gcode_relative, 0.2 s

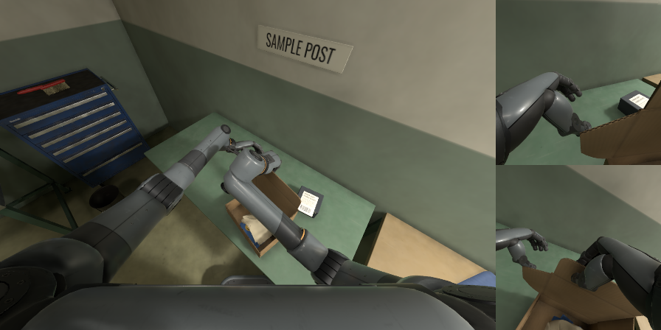R 520 -66 312, 23 3 -97, 60 -79 11, 0, tips 17 38 123, 24 52 124, 6 53 123, -13 52 121. L 651 -41 212, -28 -53 -80, -74 65 -17, 57, tips 16 -10 123, 27 -83 125, 6 -83 124, -16 -84 121. Base. Head 0 52. Camera 126 0 835, 61 0 -79, 0 -100 0

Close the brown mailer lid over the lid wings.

T1 G91 G1 X0.0 Y0.0 Z0.0 A0.0 B0.0 C0.0 S0.3
T2 G91 G1 X-2.8 Y3.9 Z-1.9 A-0.2 B0.3 C-0.3 S58.5
